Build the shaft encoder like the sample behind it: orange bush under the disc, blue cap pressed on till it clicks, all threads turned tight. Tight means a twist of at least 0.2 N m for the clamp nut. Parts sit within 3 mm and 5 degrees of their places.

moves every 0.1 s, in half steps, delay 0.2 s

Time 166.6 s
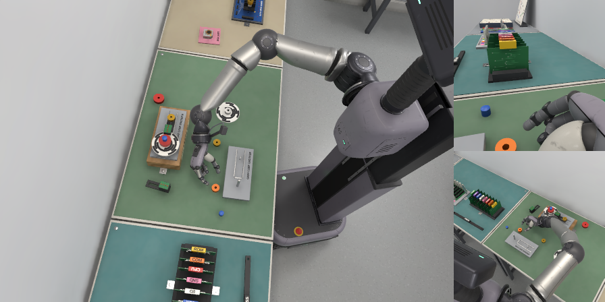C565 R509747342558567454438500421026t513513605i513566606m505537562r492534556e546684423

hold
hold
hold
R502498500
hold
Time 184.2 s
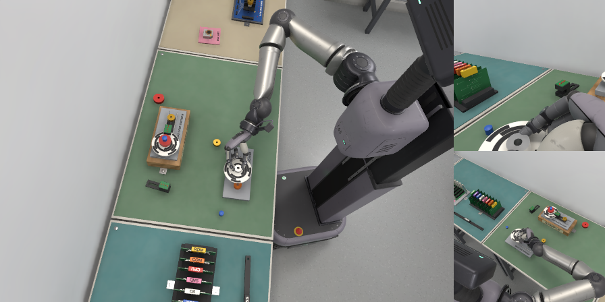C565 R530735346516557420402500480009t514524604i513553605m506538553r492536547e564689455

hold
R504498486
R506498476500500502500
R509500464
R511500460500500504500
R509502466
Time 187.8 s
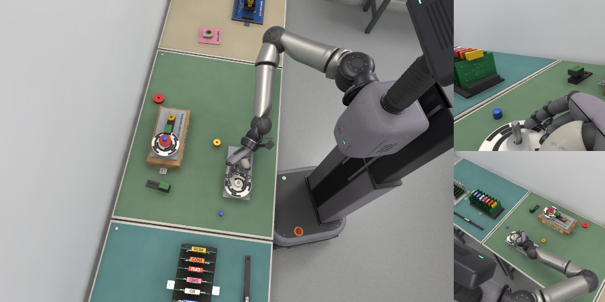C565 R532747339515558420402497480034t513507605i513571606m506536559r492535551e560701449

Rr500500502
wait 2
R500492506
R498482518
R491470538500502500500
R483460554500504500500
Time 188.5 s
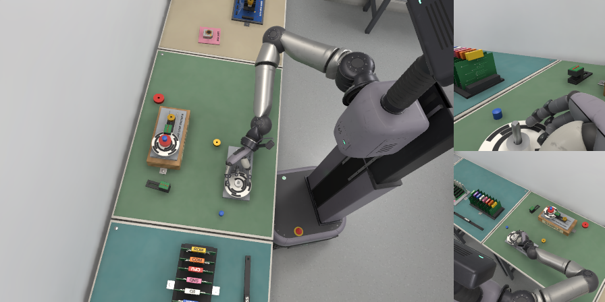C565 R532747340515558420402497480036t512506605i513573605m506536562r492534556e560700450

R473462567500510500500
R463468575500516500500
R448476585500524500500
R436484595500532500500
R426488605500538500500
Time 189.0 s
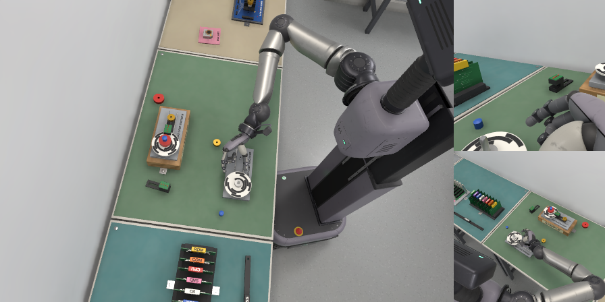C565 R527740351510558419401497486036t512506605i513573605m506536562r492534556e568693459

R422492611500544498500
R422494613500548498500
R422498613500550498500
R422498611500550500500
R422498609500550500500e524506512
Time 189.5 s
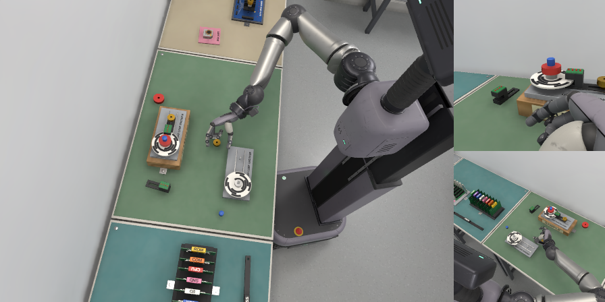C565 R511738373488557419401498514036t512506605i513573605m506536562r492534556e577691466

R424498607500552500500
R424500605500552498500
R424500607500552498500
R422502607500552500500
R420510608500550500500
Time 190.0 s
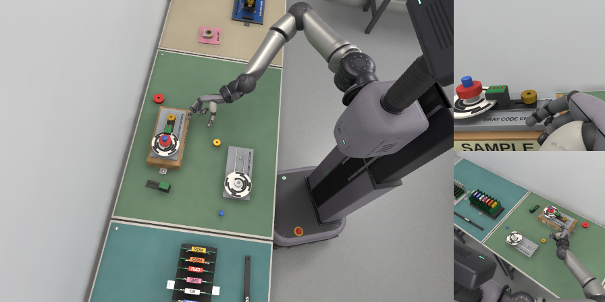C565 R495738395461557428411499547036t512506605i513573605m506536562r492534556e580691468

R420518608500550500500
R424530603500546500500
R430538595500540500500
R440542581500532500500
R451540567500526500500
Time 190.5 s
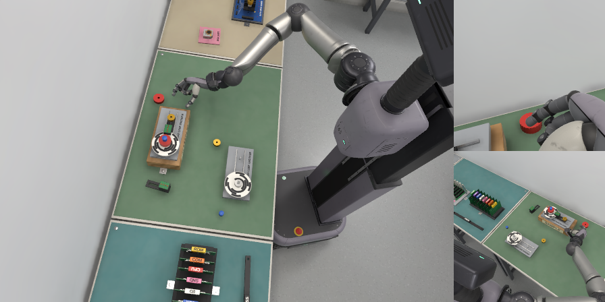C565 R478742417440557444432500573036t512506605i513573605m506536562r492534556e576692465

R463532549500518500500
R473524535500514500500
R484514522
hold
hold
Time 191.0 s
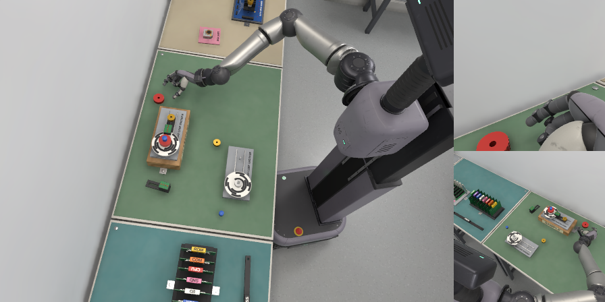C565 R469749429432557454443500582036t512506605i513573605m506536562r492534556e571694462

hold
hold
R490506486
R478514474e480518480
R469522465e467520467
R465524463e463526461
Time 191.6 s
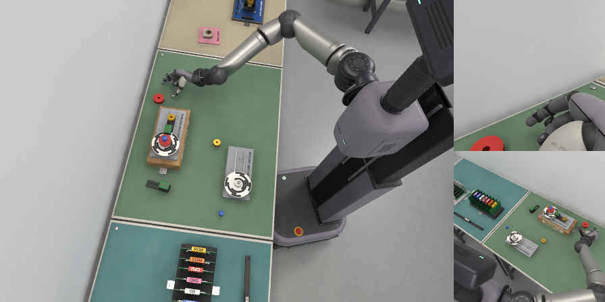C565 R468750429432557454444500583036t512506605i513573605m506536562r492534556e570695460

R467522469e467518463
R472516475
hold
R492504492
hold
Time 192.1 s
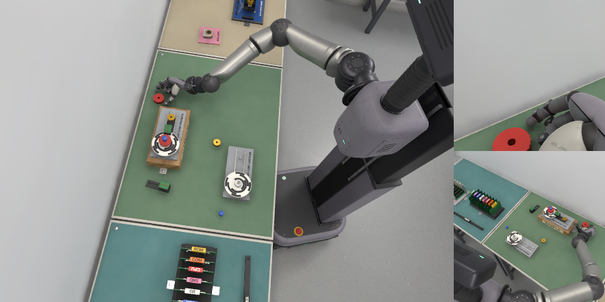C565 R461755423432557454444500583036t512506605i513573605m506536562r492534556e564699454

hold
hold
Rt500503500i500496500
Rt500504500
Rt500504500i500496500
Rt500504500i500495500
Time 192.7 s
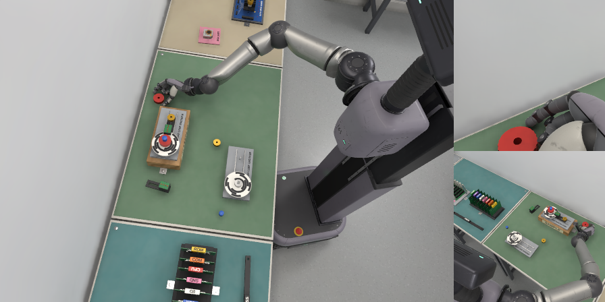C565 R460755423432557455445500583032t512508605i513570605m506536562r492534556e563699454

Rt500504500i500495500
Rt500504500i500495500
Rt500504500i500494500
Rt500504500i500494500
Rt500500499i500498500
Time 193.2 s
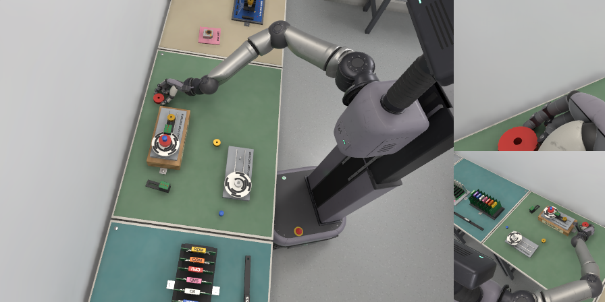C565 R460755423432557454444500583024t513513605i513563606m506536562r492534556e563699454

Rt501507499i501493499r500500499
Rt501514498i502487497m500500498r500500497
Rt501513498i502488497m500500497
R502496498t500514498i501487497
R502484498m500500497r500500498
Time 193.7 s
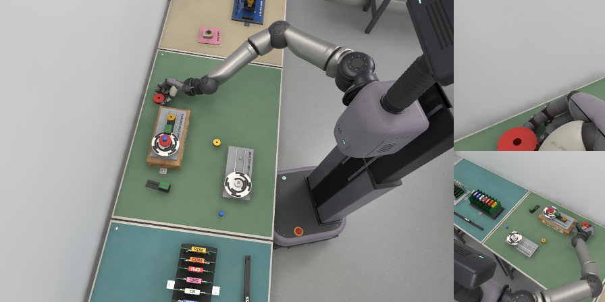C565 R460755423432557454444500583022t513514604i513561605m506536560r492534553e563699453

R502466498t501513498r500500498
R500442498500496500500t501511498i501490498m500500497r500500498
R502422498500492500500t501509499i501492499r500500498
R502414498500488500500m500500497r500500498
R508416492500486500500r500500498
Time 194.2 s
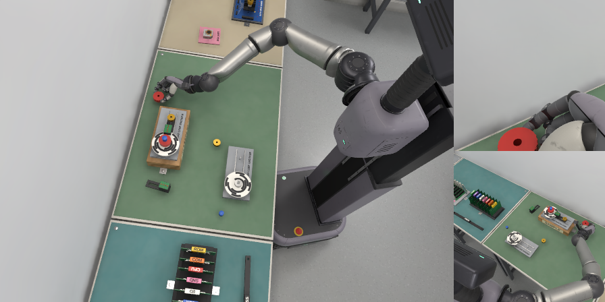C565 R460748423433557453443500582022t512514604i512561605m506536556r492534551e564695455

R518428480500484500500i501491498m500501498r500501498
R529440467500482502500
R539456455500480502500
R545470447500480500500
R551482441500478500500
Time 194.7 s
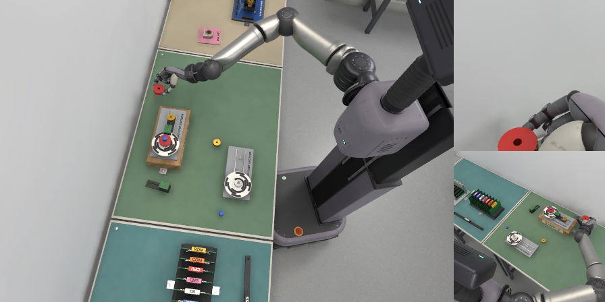C565 R464735418438557446435500576022t512514605i512561605m506537553r492535548e569689460

R555490437500476500500e522504516
R563496425500470500500
R574498413500464500500
R584498402500460500500
R590498394500456500500
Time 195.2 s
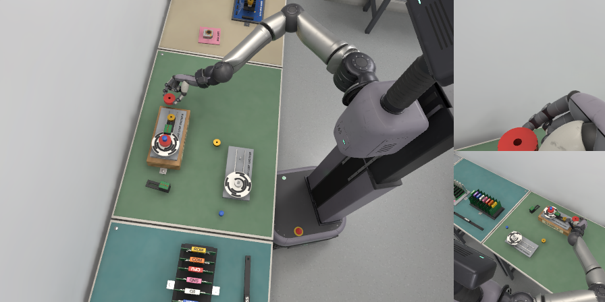C565 R475733405449557436422500563022t512514605i512561605m506537553r492535548e573689463

R592498390500452500500
R592498388500452500500
R594498388500450500500r500501499
R594498388500452500500
R594500388500452500500
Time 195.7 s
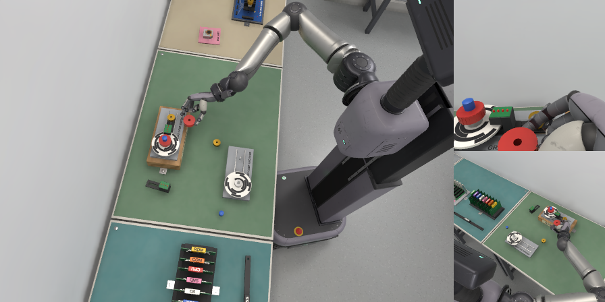C565 R494732383471557424407500536022t512514605i512561605m506537553r492535548e574688464

R592500388500452500500e478504484
R590500390500456500500
R584500398500460500500
R574498409500466500500
R563498423500472500500
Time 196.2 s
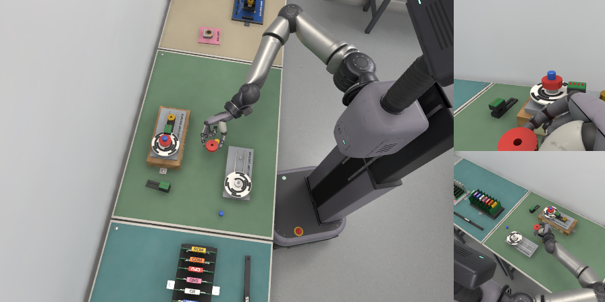C565 R513733361496557418400500505022t512514605i512561605m506537553r492536547e569689461

R551498439500478500500
R543498451500484500500
R537500457500486500500
R533500461500488500500
R531502463500490500500
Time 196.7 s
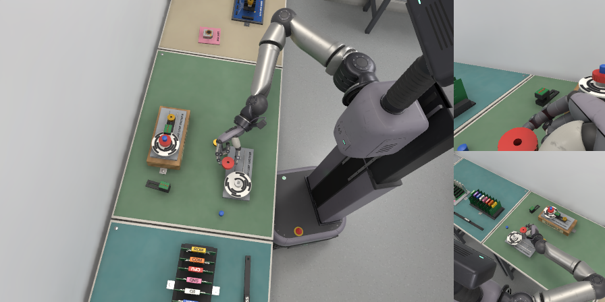C565 R523733349508557419400500490022t512514605i512561605m506537553r492536547e564689456

R529502463500490500500
R529504463500490500500
R529506465500492500500
R525512470500492500500
R520514476500494500500
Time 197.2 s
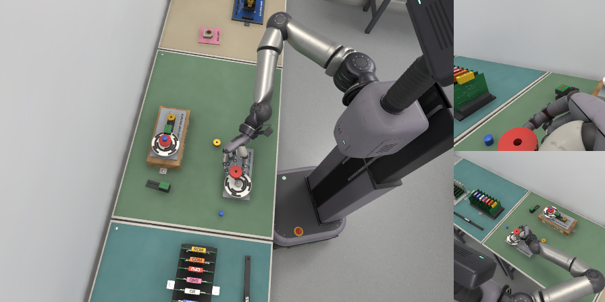C565 R529733342514557419401500483022t512514605i512561605m506537553r492536547e560690452

R514512484
hold
hold
hold
hold
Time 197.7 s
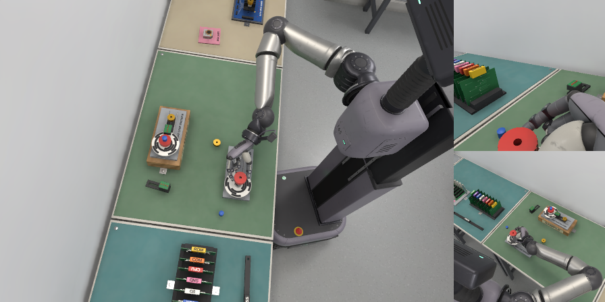C565 R532735339516557420402500481022t512514605i512561605m506537553r492536547e559691450

R500504498
R500508496
R500510496
R500512498
R500512498
R502512498
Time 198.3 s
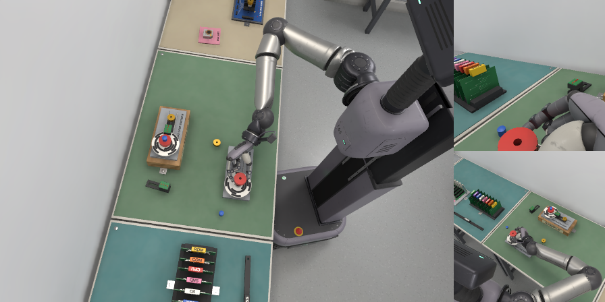C565 R532737339516557420402500481022t512514605i512561605m506537553r492536547e559692450

R502512498
R502512498
R502518498e504522500
R502522498
R502526498
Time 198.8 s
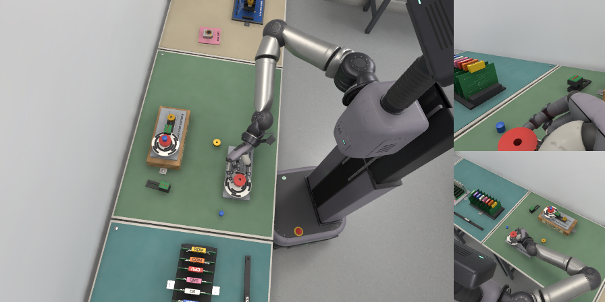C565 R532740339516557420402500481022t512514605i512561605m506537553r492536547e559695449

R502524498
R502518498
hold
hold
hold
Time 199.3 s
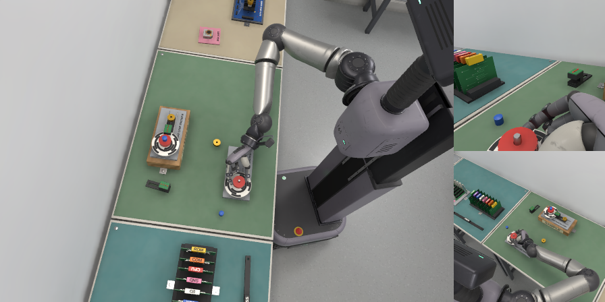C565 R532744339516557420402500481022t512515605i512561605m506537553r492536547e560698449

hold
Rt500504499i500496499
Rt499500500i500499500
Rt500498500i500501500
Rt500497500i500503500
Rt500496500i500504500
Rt500493500i500508500m500500502r500499502
R500498498i500508500m500500505r500499504
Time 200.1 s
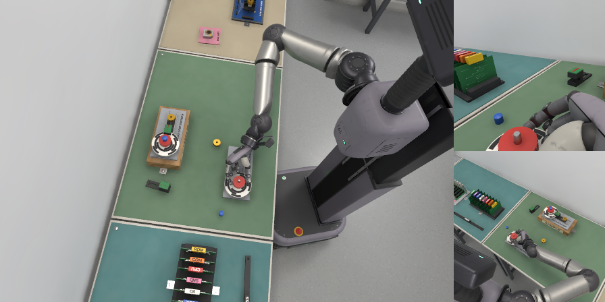C565 R532744339516557420402500481027t512511604i512565605m506537553r492536547e560698449

Rm500499506r500498505
Rm500499506r500499505
Rr500499504
Rr500500503
hold
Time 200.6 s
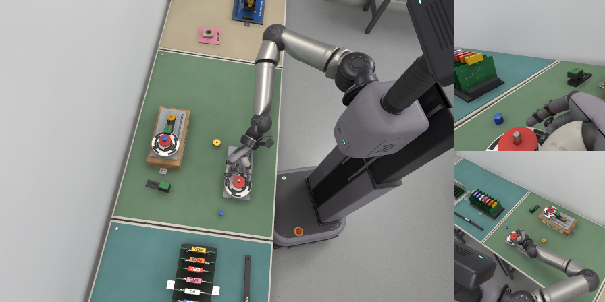C565 R532744339516557420402500481036t512506605i512573605m506536561r492534554e560698449

R500494504m500501501
R498486514
R496476524
R491468530
R486464524500498502500
R478464510500492500500
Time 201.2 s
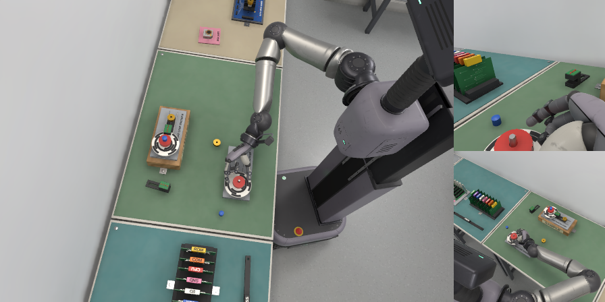C565 R531742341516557420402500481037t512506604i512573605m506537562r492534555e561695452

R468468489500486500500
R461474469500478500500
R455482451500472500500
R449488439500464500500
R445500435500460500500
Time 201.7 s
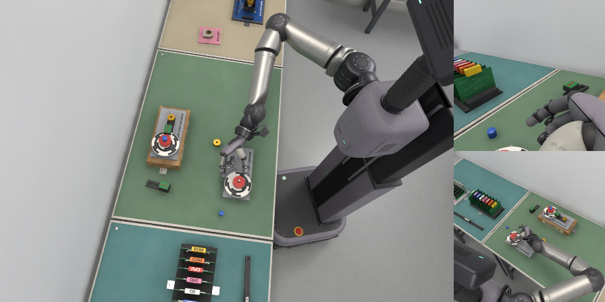C565 R526736341522557421404500472037t512506604i512573605m506537562r492534555e558686448

R445514437500458500500
R451528443502458502500
R457542447502458502500
R463550453500462502500
R469554459500466500500
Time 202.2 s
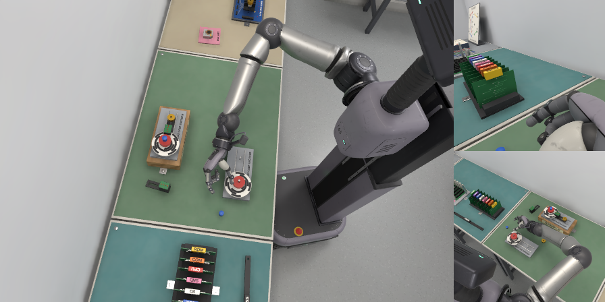C565 R516738330543557430415500447037t512506604i512573605m506537562r492534555e547678427

R475550468500472500500
R482542474500480500500
R488530482500486500500
hold
hold
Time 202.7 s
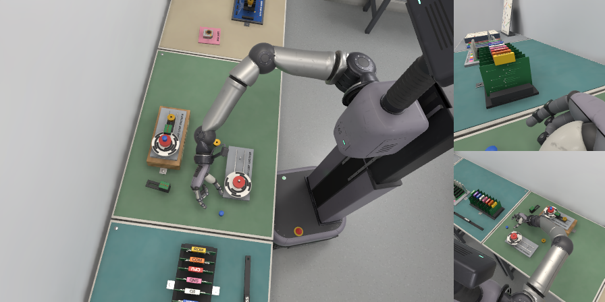C565 R510748323557557441428500431037t512506604i512573605m506537562r492534555e544686411

R502502498
hold
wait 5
R502496500
hold
hold
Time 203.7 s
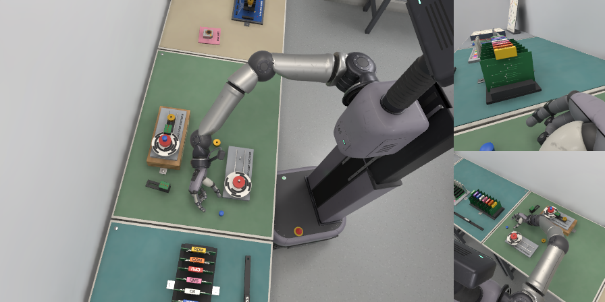C565 R510750322558557442429500429037t512506604i512573605m506537562r492534555e544687410

hold
R510504492t500504500i500496500
R520510484t500512500i500488500
R530518477
R537520473t500503500i501497500
R535520471t501508499i502492499m500500498r500500499
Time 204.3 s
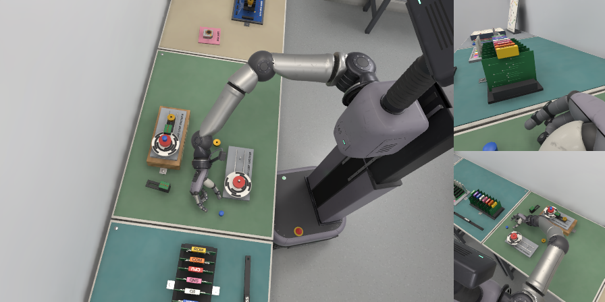C565 R512751321558557442429500429023t512514605i512563605m506537562r492534555e544688409

R531518473t501500500i500499500m499500500r500500501
R524514476t500505499i500493499m499500500r500500499
R518510482t499500500i499502500r500500501
R514506488
hold
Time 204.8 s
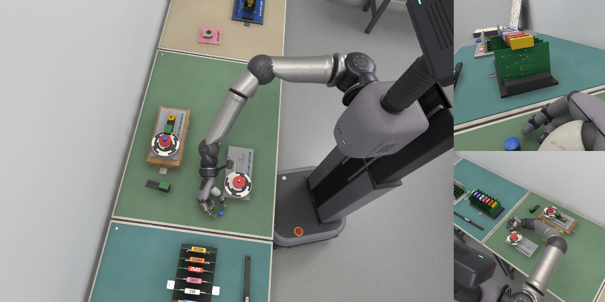C565 R517754316558557442429500429016t513519604i513558605m505537562r492534555e544690408

Rt500499500
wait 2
Rt500504500i500496500
hold
Rt500504500i500496500
Rt500504500i500496500
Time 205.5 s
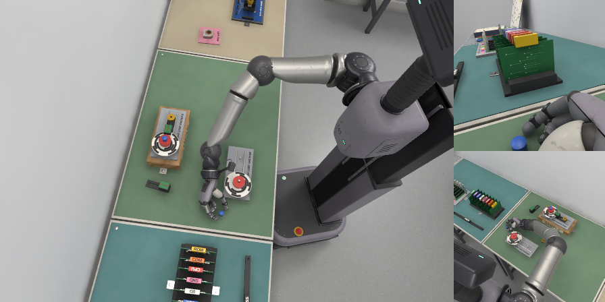C565 R518755315558557442429500429016t512520604i513559605m505537562r492534556e544690408

Ri500496500
Rt500503500i500496500
Rt500503500i500496500
Rt500503500i500495500
Rt500503500i500495500
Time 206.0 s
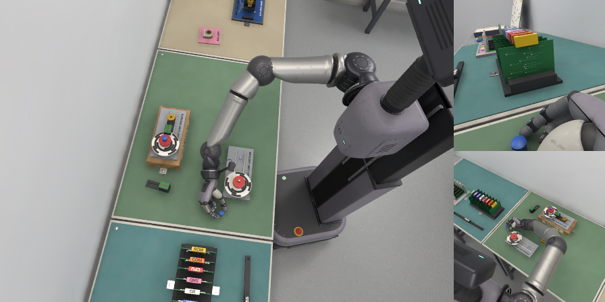C565 R518755315558557442429500429008t512525604i513553605m505537562r492534556e544690408

Rt500501500i500498500
Rt501505498i501495498m500500499r500500499
Rt501509497i501492497m501500497r500500497
R502492500
R502478500t500509498i501492498m500500497
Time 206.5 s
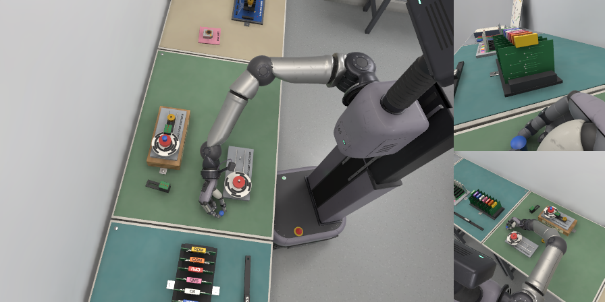C565 R518755315558557442429500429005t513526604i513550605m505537561r492534555e544690408

R504456504500504500500m500500497r500500498
R508436510500510500500t501505499i501495498r500500498
R514424518500520500500t501504499i501496498m500500497r500500498
R518422524500526500500i501496499m500500499r500501498
R523428530500532500500
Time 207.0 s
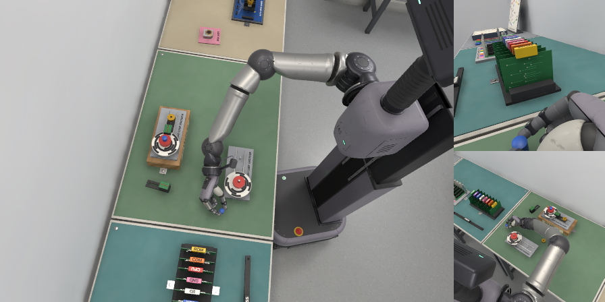C565 R519747316555557439426500433005t513526604i513551605m506537556r492534551e544684413

R527436537500536500500
R531446543500538500500
R535458549500538500500
R539472555500538500500
R541488561500538500500
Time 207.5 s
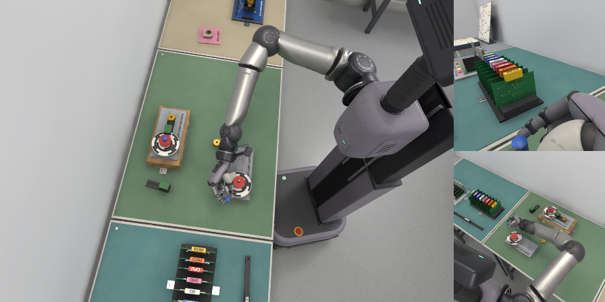C565 R523735324539557428412500452005t513527604i513551606m506537556r492535550e548680430

R541500563502536500500
R537508559502532500500e545562573
R533510551500526500500e541550559
R527512541500520502500
R519508528500514502500
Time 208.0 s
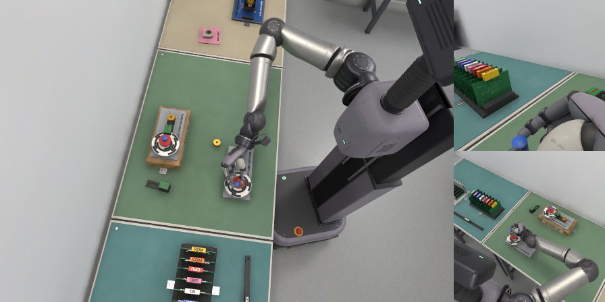C565 R530734335521557421403501474005t513527604i513551606m506537556r492535550e557690447

hold
hold
hold
hold
R502504498
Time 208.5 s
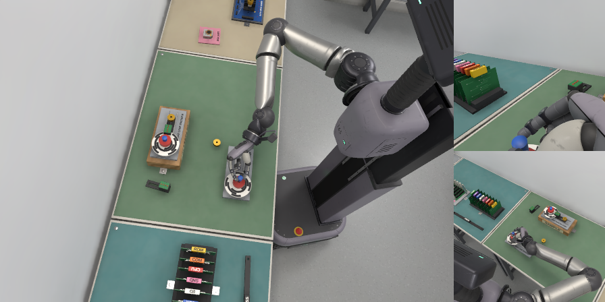C565 R532736339516557420402500481005t513527604i513551606m506537556r492535550e560693450

R502508498
R502510496500500498500
R500510496
R500510496
R500510498
R502510498
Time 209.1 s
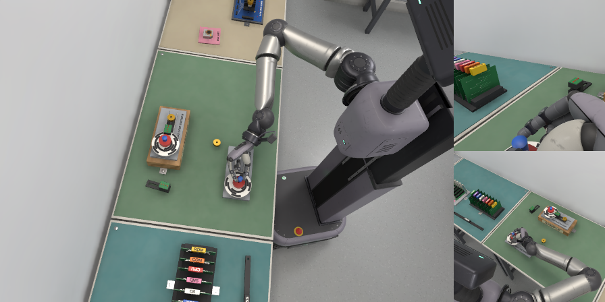C565 R532737339516557420402501480005t513527604i513551606m506537556r492535550e559694450

R502510498
R502512498
R502512498
hold
hold
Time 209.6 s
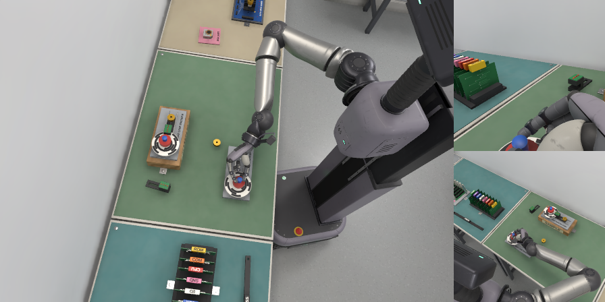C565 R532740339516557420402501480005t513527604i513551606m506537556r492535550e559696450

hold
hold
Rt500502500i500497499
Rt500499500i500499500
Rt500498500i500502500
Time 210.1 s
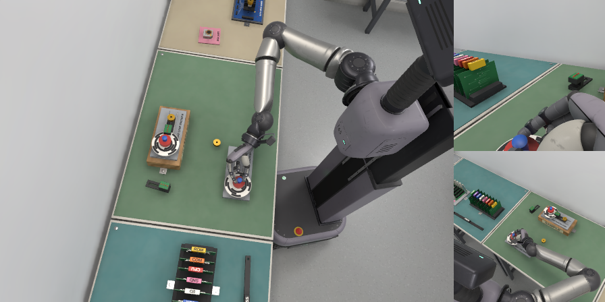C565 R532740339516557420402501480005t513527604i513551606m506537556r492535550e559696450

Rt500497500i500503500
Rt500496500i500504500
Rt500493500i500508500m500500501r500500501
Rt500495500m500500502r500499503
Rm500500504r500499504
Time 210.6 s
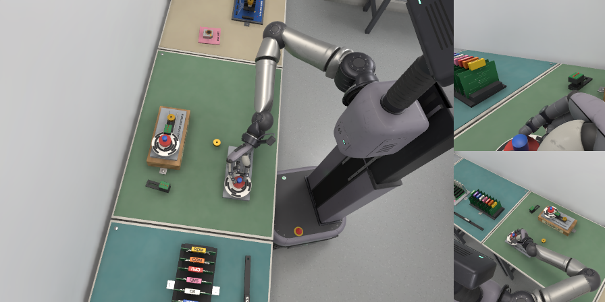C565 R532740339516557420402501480013t513522604i513557606m505537556r492535550e559696450

Rm500500504r500499504
Rt500499500i499500499m500499504
hold
Ri499500500
R500494498
R502484498
